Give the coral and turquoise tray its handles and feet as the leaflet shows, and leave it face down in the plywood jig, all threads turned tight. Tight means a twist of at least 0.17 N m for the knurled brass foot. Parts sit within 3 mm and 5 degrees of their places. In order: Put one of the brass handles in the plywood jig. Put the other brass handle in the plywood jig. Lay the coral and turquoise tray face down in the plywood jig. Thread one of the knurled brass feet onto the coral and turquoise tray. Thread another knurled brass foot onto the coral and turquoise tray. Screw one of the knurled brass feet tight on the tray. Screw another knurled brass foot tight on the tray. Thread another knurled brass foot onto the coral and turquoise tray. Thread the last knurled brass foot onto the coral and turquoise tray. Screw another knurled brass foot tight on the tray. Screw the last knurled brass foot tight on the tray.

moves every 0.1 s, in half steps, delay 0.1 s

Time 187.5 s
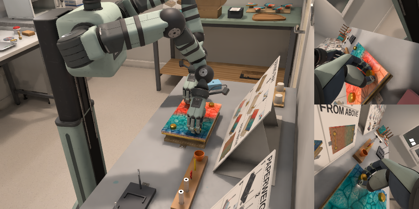C529 R528657480500600500439500421016t513525604i518553605m503553605r490548602e507562484 L525657536501600499560500580015t512476604i518448605m503447605r489453602e523547579

R497500497500602500500e508530479 L499498502502606501500
R496498499501604498500e505524457 L500498500502606501500t501481493
R496498499501604498500 L498498499500604500500t501485495i499508497m501509497
R496500499500592500500e503516424 L498498499500594500500t501483494i499510496m501510496
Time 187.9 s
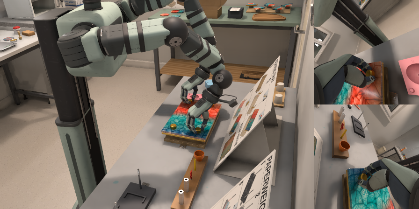C529 R528657480500600499401500488015t513526604i518554605m503554605r490548602e508567475 L526657536500600499599500513016t512476604i518448605m503446605r489453602e521549556

R496498499500554500500i498487495 L498498499502556501500t501481493
R496498499500518500500 L498498499502518501500
hold
Rt501516495i500489497m501492497 L497498503500500500500
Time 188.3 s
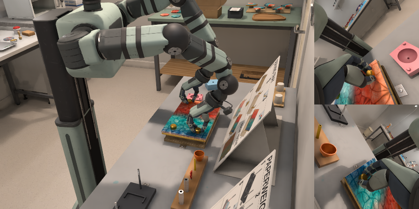C529 R528657480499600499401499512016t514525604i517554605m502553605r490548602e508567468 L526657536500600500599500488015t513476604i518448605m504447605r489453602e518550548

Rt500513496i500490497m501493497 L497498501t499487496i499506498m500507497
Rt500510497i500493498m501495498 Lt499491498i500504499m500505498
R497498501t500503499i499498499m500498499 Lt500497500i500501500m500502500
R499496502501498498500t501500500i499500500m499500500 L497498501500498500500t500499500i501500500m501500500
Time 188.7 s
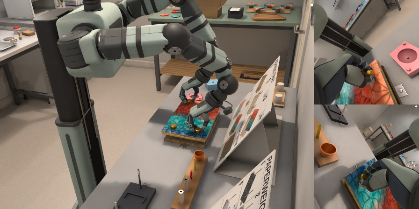C529 R528657480500600499401500512017t514525604i517555605m503554605r490548602e508567468 L526657536500600500599500488017t513477604i518448605m503447605r489453602e518550548

R499496502501496498500t500499500i499501500m500501500r500501500 L499498502500496500500t500500499i500499500m500499500r500499500
R497498501500494500500r500502500 L499498502500494500500t500500499r500498500
R497498501500488500500t500499500i500500499m500501500 L497500501500488500500i499499500m500499500
R497498501500474500500t500497500i500502500m500503500r500504500 L497500501500474500500t500503500i500497500m500497500r500496500
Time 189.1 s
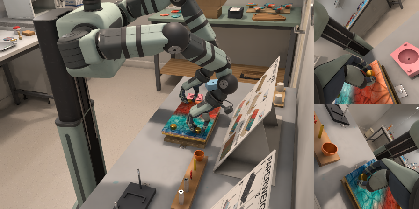C529 R529657480500600500400500507020t514524604i517557606m502556606r490549602e508567470 L526657536500600500600500493020t513478604i518446605m503445606r489452602e518550550

R497498501500442500500t500493500i500507499m500507499r500508500 L497498501501442498500t500507500i500492499m501492499r500492500
R499498504500412500500t499492500i501509500m501509499r500510500 L496498500501412498500t500508500i499489499m500492499r500488500
R498496506500400500500i501506500m501506500r500509500 L496498500500400500500t500505501i499493500m500494500
R497496503500398500500i501501500m501502500r500508500 L496498500500398500500r500491500
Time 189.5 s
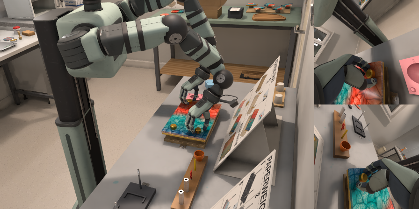C529 R529657480500600500413500450036t513516604i517565605m503564605r490559602e507561484 L525657536500600500587500549036t513485604i517436605m504437605r489441602e523548567

R496498499500398500500e488472543 L494498498500398500500r500495500
R494500498500400500500m500499500e494480511 L496498494500398500500
R496500499500400500500e500488489 L498498495502398501500
R498500499500398500500e500484477 L498498493502398501500
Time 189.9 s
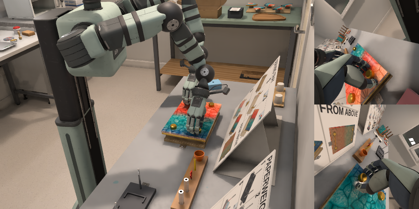C529 R528657480500600500472500404036t513515604i518564605m503564605r490564602e505556487 L525657535499600500527500596037t513486605i517436605m503436605r489436602e522547586

R498498499501398498500e498478476 L500498496501398498500
R498500499501398498500e499476470 L500500496501398498500
R498500499502398501500e502486456 L500500496503398499500
R498500499502404501500 L499500497503404499500e508508469
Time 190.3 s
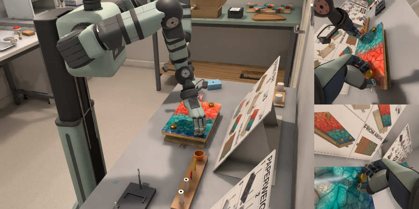C529 R528657481499600500548500412036t513515604i518564605m503563605r490564602e505551480 L525657535499600500452500588037t513486605i517436605m503436605r489436602e522548590

R496500499501424498500 L500500496503422499500
R498498499501442498500e497488469 L501500498502440501500e504494433
R498498499500450500500 L501500498500448500500
R498498499500452500500 L498500499501450498500
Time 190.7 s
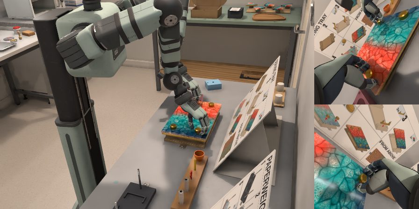C529 R528657481500600500584500446036t513515604i518564605m503563605r490564602e504548473 L525657535499600500416499554037t513486605i517436605m503436605r489436602e523547577

R496498499503450499500 L498500499503450499500e490502396
R496500499502450501500e490484447 L501498498503448499500e492518414
R496500499500450500500 L501498498503448499500
R498500499500448500500 L500500500503446499500
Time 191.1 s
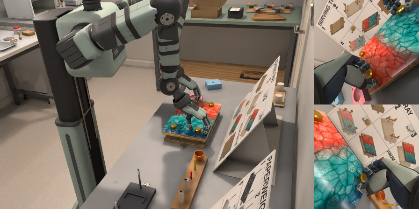C529 R528657481500600500598500482036t513515604i518564605m503563605r490564602e502545463 L526657534500600500402500519037t513486605i517436605m503436605r489436602e521550557

R496500500502442501500 L500500500503440499500
R496500500502436501500 L500498500501436498500
R498498499500432500500 L499498502501432498500
R500498500500422500500 L501500503500422500500e495518479
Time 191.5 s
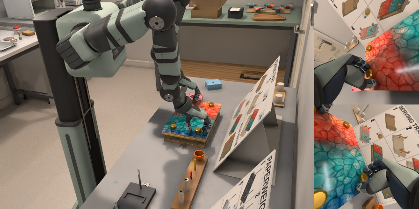C529 R528657480500600500596500527036t513515604i518564605m503563605r490564602e497544446 L526657534500600500404500472037t513486605i517436605m503436605r489436602e516552544

R499498502502412501500 L501500503500412500500
R499498502502404501500 L500500504502406501500e493514480
R497500501502398501500 L499500504502402501500
R497500501502396501500 L499500504502400501500e499516491
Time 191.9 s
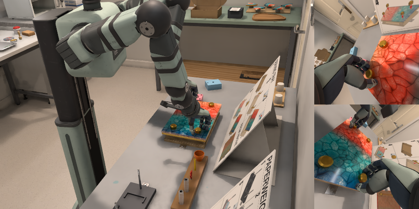C529 R528657480500600500555500583036t513515604i518564605m503563605r490564602e495546440 L527657534500600500445500416037t513486605i517436605m503436605r489436602e516556541

R497498501500398500500 L498500506502398501500e498510493
R497498501500398500500 L500498506502398501500
R497498501500398500500 L498498506500400500500e512520513
R497500501499398502500 L496498505500400500500
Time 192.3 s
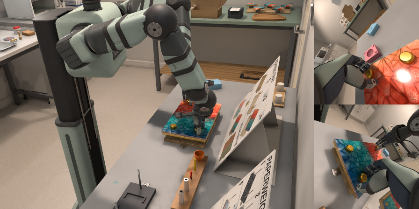C529 R528657480501600500481500598036t513515604i518564605m503563605r490564602e501550448 L527657535500600500520500402037t513486605i517436605m503436605r489436602e517559542

R497498501499398502500 L496498505502398501500e521518534
R499498502500398500500 L496500505501398503500
R499498502500400500500 L496498505500400500500
R497498503499400502500 L494498504500400500500
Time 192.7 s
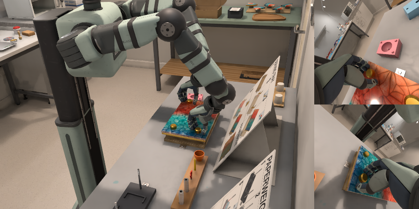C529 R528657479500600500417500556036t513515604i518564605m503563605r490564602e506556465 L526657535500600500583500444037t513486605i517436605m503436605r489436602e523564555

R499498504499400502500 L494498504502400501500
R499498504500428500500 L496498505502430501500
R497498503500470500500 L497498503500470500500
hold
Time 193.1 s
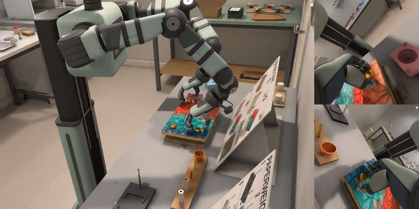C529 R528657481500600500400500508036t513515604i518564605m503563605r490564602e507559479 L526657537500600500600500492037t513486605i517436605m503436605r489436602e527569572

hold
hold
hold
hold
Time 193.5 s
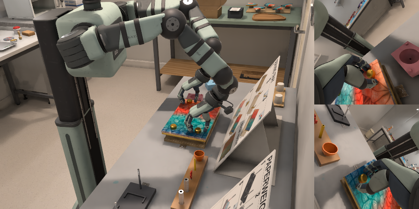C529 R528657480499600500400499508036t513515604i518564605m503563605r490564602e507559479 L526657536500600500600500492037t513486605i517436605m503436605r489436602e527569572

L495500502
hold
hold
hold
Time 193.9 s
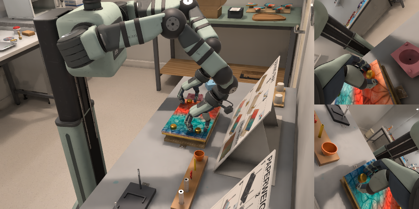C529 R528657480500600500400500508036t513515604i518564605m503563605r490564602e507559479 L526657536500600500600500492037t513486605i517436605m503436605r489436602e527569572

hold
Rt500502500i500498500m500498500r500497500 L498498499t500496500i500502500m500503500r500503500
R497498501500502500500t500505500i500496500m500495500r500495500 L499496497500502500500t500493500i500505500m500505500r500505500
Ri500496500r500495500 Lm500505500r500505500
R498498499500502500500t500504500i500496500m500495500r500495500 L498498499500502500500t500494500i500505500m500505500r500505500
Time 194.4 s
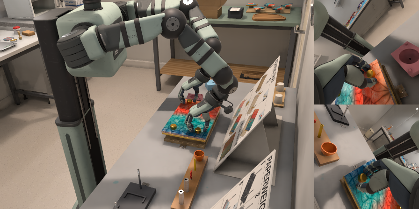C529 R528657480499600500400499509029t513519604i518561605m503560605r490560602e507559479 L526657536500600500600500491027t513480605i517440605m503440605r489440602e527569572

Rt500504500i500496500m500495500r500494500 L498500499500502500500t500494500i500505500m500505500r500505500
R498500499500502500500i500496500m500495500r500494500 Li500505500m500505500r500505500
Rt499504500i500496500m500495500r500494500 L497498501500502500500t500500499i500505500m500505500r500505500
R497498501501502498500t499504500i500496500m501500500r500494500 Li501500500m500505500r500505500
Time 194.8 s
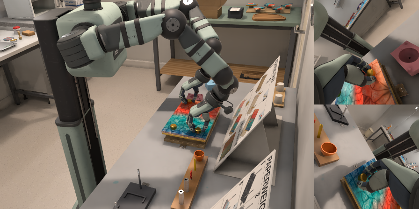C529 R528657480499600500401499511021t513522604i518556605m503555605r490553602e507559478 L526657535500600500599500489020t513477605i517444606m503445606r489446602e527569571

R497498501501504498500t500504500i500501500m500501500r500494500 L497500501500504500500t500493498i500502499m500501499r500505500
R498498499500506500500t500503499i500499499m500498499r500499500 L497500501500506500500t501483496i500506498m500502498
R498500499500514500500t501510497i499494498m500495498 L498498499500514500500t502480495i500509498m500503498
R496500500500530500500t501514495i499491497m500494498 L498498499500530500500t502483495
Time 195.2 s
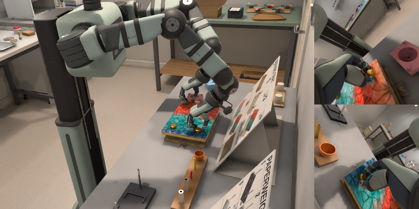C529 R528657480500600500401500517018t513525604i518556605m503555605r490549602e507559476 L526657535499600500599501483017t513475604i518445605m503446605r489451602e527568568

R496498499498562499500t501513496i499491498 L496500500499562497500t502483495i499510497m500505498
R494498498498592499500 L494500498499592497500t501482494i499511496m501506498
R494498498501606498500r500499500 L494498498500606500500t501481494i499512496
R496498500501608498500t502513496i500491498m501495499 L496500499500608500500t501479493i499513496m501506498
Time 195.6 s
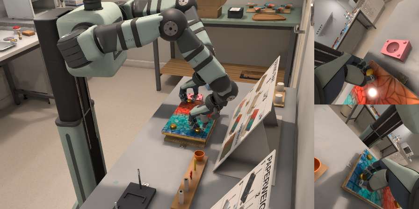C529 R528657480500600500429500571017t512526604i517555605m503555605r490550603e505555461 L526657535500600500571500430016t514474604i518445605m503446605r489451602e521562550

R497498501500608500500t503515495i500490497m501494498 L496500499498608499500
R497500501500608500500t503517494i500489497m501493498e469476424 L496500500498608499500t499480493
R497500501500608500500t503518493 L497500501498610499500e472474466
R497500503498608499500t502515495i499491497 L497500501498608499500e486484486
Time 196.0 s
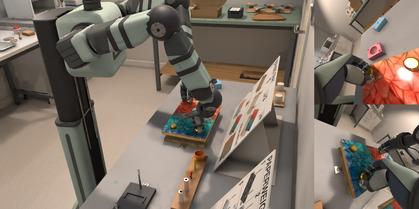C529 R528657480500600501504499600016t512526604i518555605m504555605r490549602e499549445 L526657535500600500496500400016t515474605i517444605m503446605r489451602e514555538

R497500503498608499500t503516494i499489496 L497502501497608501500e494486498
R497500503498608499500t503517494m500492497 L497502503497608501500e502490507
R499500502498608499500 L497500503498608499500e513496522
R499500502498604499500 L497500501498604499500e517498528
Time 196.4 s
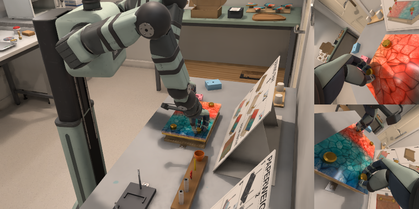C529 R528657480500600501576500565016t512526604i518555605m503554605r490549602e495545439 L526657535500600501424500435016t514474605i517444605m503446605r489451602e514552540

R497500501497588501500e515496534 L497502501498588499500
R497500501498574499500 L497502501497572501500
R497500501500568500500 L497500501497566501500
R499500502500562500500 L497502501498562499500
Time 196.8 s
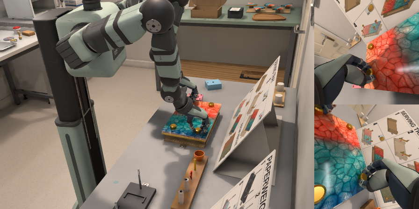C529 R528657480500600501599500511016t513526604i519555605m503554605r490549602e499544450 L525657535500600500401500490016t514474605i517444605m503446605r489451602e516550545

R499498502498556499500 L497502501498556499500t499481492m500507497e515484544
R499498502498554499500 L497500501497552501500e516478559
R500500500500554500500 L496502500499552502500
R500498500500554500500 L496502500499552502500
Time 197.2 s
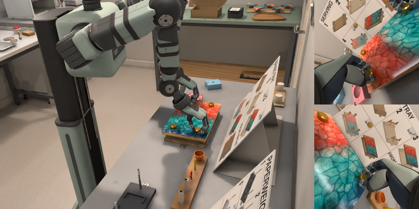C529 R528657480500600501595500470016t513526604i518555605m503554605r490549602e503546465 L525657535500600500405500531016t513473604i517445605m502446605r489451602e520546558

R500498500498552499500t502515495i499491497m500494498 L497500501497550501500
R500498500498550499500t502512496i499492498m500495498 L497500501497550501500
R500498500500550500500 L498500499500550500500
R500498500500554500500 L498500499500556500500
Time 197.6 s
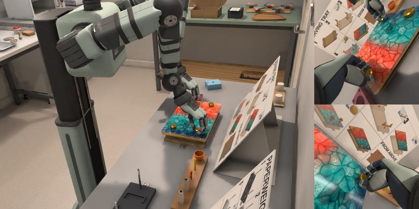C529 R528657481500600500577500436016t513525604i518555605m503554605r490549602e504549475 L525657535500600500422500563016t512474604i517445605m502446605r489451602e523547580

R498498499500570500500t502514496m501495498 L498498499497572501500
R500498500498584499500t502517495i499490497m501494498e508530518 L498498499497586501500
R500498500498596499500t502512496i499493498m501495498 L500498500498598499500
R498498499500604500500t502514496i499491498e506534524 L500498500498606499500
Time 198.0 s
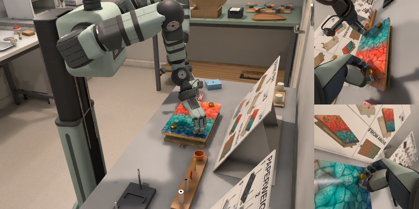C529 R528657481500600499526499404016t512526604i518555605m503554605r490549602e506555480 L525657535500600500473500596016t512474604i517445605m502446605r489451602e522547592

R499500497500606500500t503516495i499490497m500493497e503528527 L498498499498608499500
R499500497500606500500t503518494i499488496e502528524 L498498499498608499500
R498498499500608500500e502530518 L498500499500608500500
R498498499501608498500e503530508 L498498499500610500500
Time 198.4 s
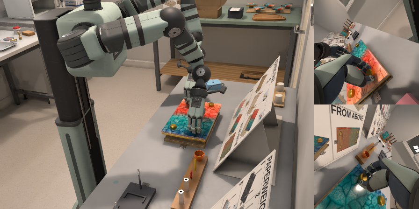C529 R529657480500600499447499415016t513526604i518555605m503554605r490549602e507561485 L525657536500600499552500586016t512474604i517445605m502446605r489451602e523547581

R498498499501608498500e505530493 L499498497500610500500
R496498499500606500500 L499500497500608500500
R496500499502606501500e506526445 L496498499500608500500
R496500499503604499500 L496498499500604500500
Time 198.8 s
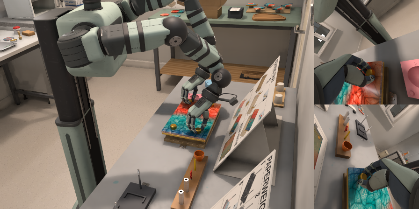C529 R529657480500600499402500480016t514527604i518556605m503554605r490549602e508567478 L526657536500600499598500520016t512474604i517445605m502446605r489451602e521550558

R496498499500570500500 L496498499500570500500
R496498499500528500500t500516494m501493497 L496498499500528500500
hold
Lt499481494i500514495
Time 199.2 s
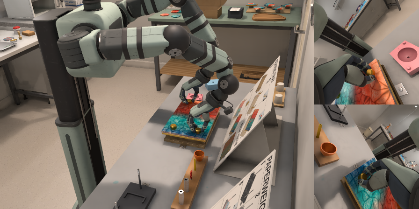C529 R529657480499600499401500512016t513526604i518556605m503554605r490549602e508569469 L526657535499600500599500488016t513474604i517445605m503446605r489451602e518551548

hold
hold
hold
L496498499
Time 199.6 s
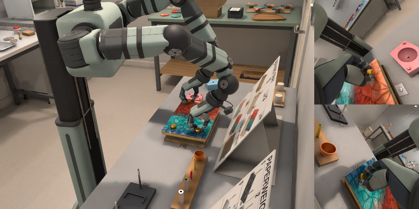C529 R529657480499600500401500512016t513526604i518556605m503554605r490549602e508569469 L526657535500600500599500488016t512475605i519446605m503446605r489451602e518551548

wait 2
Rt500510497i499492498m500495499 Lt500487497i499507498m501504499
Rt500502500i500499500m500499500 L496498499500498500500t500498500i500501500m500501500
R496498500501496498500t500499500i500501500m500501500r500501500 Lt500501500i500499500m500499500r500499500
R496498500501494498500 L496498500500496500500
R496500500500488500500t500499500i500501500m500501500r500502500 L496498500500488500500t499500500i500499500m500499500r500498500
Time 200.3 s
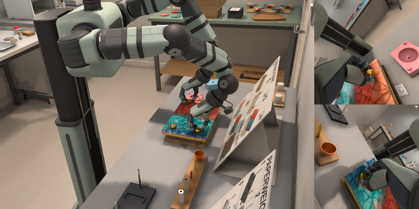C529 R529657480500600500401500510019t513525604i518557605m503556606r490549602e508568468 L526657535500600500599500489019t513477605i519444605m503445605r489450602e518550549

R497500501500476500500m500501500r500502500 L497500501500476500500t499500500m500498500r500498500
R497498503500444500500t500496500i500504500m500504500r500505500 L497500501501444498500t499503499i500496500m500495500r500495500
R497498503500414500500t500491500i500508500m500509500r500510500 L495498502501414498500t500508499i500493500m500492500r500491500
R497496503500400500500m501508499r500511500 L496498505500400500500t501510499i499492500m500493500r500491500
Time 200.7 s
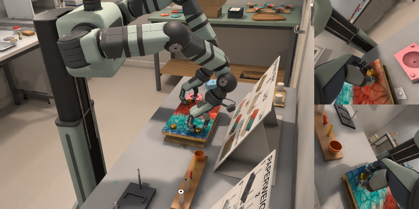C529 R529657480500600500402500479024t513522604i518560605m503558605r490553602e508565480 L526657535500600500598500521024t512479605i519442605m503442605r489447602e522549561

R497496503500398500500t499494500i500503500m501504500r500509500 L497498503500398500500t501506500i499495500r500491500e515496608
R496498500500400500500i500499500e487466540 L496498499502398501500t501502500i499499500
R495500496500400500500m500499500e494478511 L497498497502398501500t500499500m501499500
R495500496500398500500e497478492 L498498495500398500500
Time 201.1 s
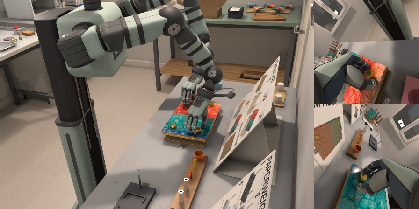C529 R529657481500600500445500417036t513515604i518564606m504564605r490563603e505558488 L525657536500600500555500584037t513486604i518436605m503437605r489437602e523547583

R497498497500398500500e497476486 L498498495501400498500
R498498499501400498500e498478476 L497498497501400498500
R498498499501400498500e500482472 L499498497502398501500
R498500499500398500500e501486464 L499500497502398501500
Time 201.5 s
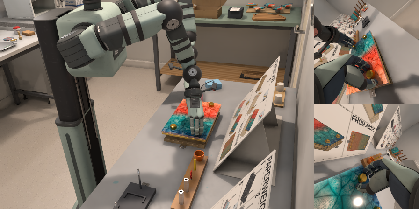C529 R528657481500600500519500402036t512515604i518563606m504564605r490564603e505552483 L525657535500600500481500598036t513485604i518437605m504436605r489436602e522548593

R498500499502402501500 L499500497503402499500e508508469
R496500499503422499500 L499500497503420499500
R496498499501442498500 L497500497501440498500
R499498497500450500500 L499500497503450499500e502492415
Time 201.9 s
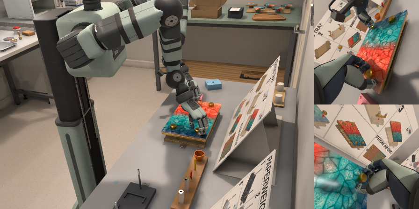C529 R528657481500600500575500434036t512515604i518563606m504564605r490564603e504548477 L525657535499600500425499566036t513485604i518437605m504436605r489436602e523548582

R499500497500452500500 L498500499502450501500
R498500499503452499500 L499500497500450500500
R496500499502452501500 L499500497503450499500e490516407
R496500499500450500500 L499498497503448499500
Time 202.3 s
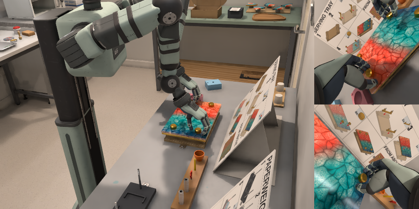C529 R528657481500600500594500466036t512515604i518563606m504564605r490564603e503545467 L525657535499600499406500535036t513485604i518437605m504436605r489436602e522548562

R498500499500450500500 L500498500503448499500
R498498499502446501500e479496415 L500500500503444499500
R496498500502440501500 L500500500503438499500
R496498500500436500500 L498500499501436498500e487516461
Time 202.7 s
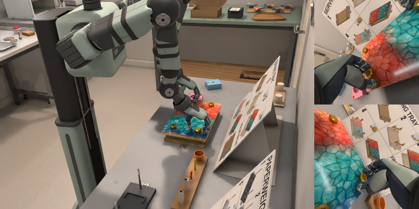C529 R528657480500600500600500505036t512515604i518563606m504564605r490564603e499544451 L525657534500600500400500495036t513485604i518437605m504436605r489436602e517551546

R500498500500428500500 L497500501501430498500
R501498503502416501500e477510442 L499500502502418501500
R499498502502406501500 L499498502502408501500
R497500501502400501500 L499498502502402501500e492510482
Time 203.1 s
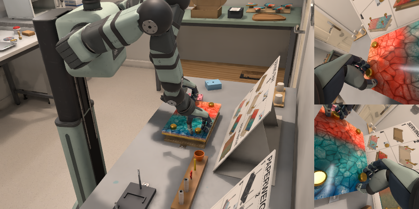C529 R528657480500600500581500558036t512515604i518563606m504564605r490564603e495545440 L525657534500600500419500441036t513485604i518437605m504436605r489436602e516555542

R497500501502398501500 L500500504502400501500
R499498502500398500500 L500500504500398500500e503520497
R499498502500398500500 L500500504500398500500e503514499
R499498502500398500500 L500498504502400501500
